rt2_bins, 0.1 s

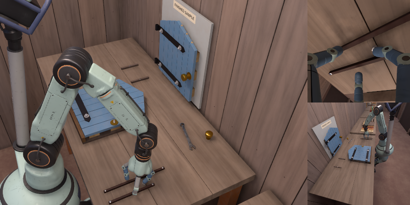R 247 -186 26, -20 -1 -98, 49 -87 -9, 67, tips 0 -43 145, 33 19 144, -37 21 145. Base. Camera -31 -861 1070, 35 68 -65, 89 -45 2

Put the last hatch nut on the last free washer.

0 136 128 128 128 128 128 127 128 128 128 129 128 128 128 128 128 128 128 128
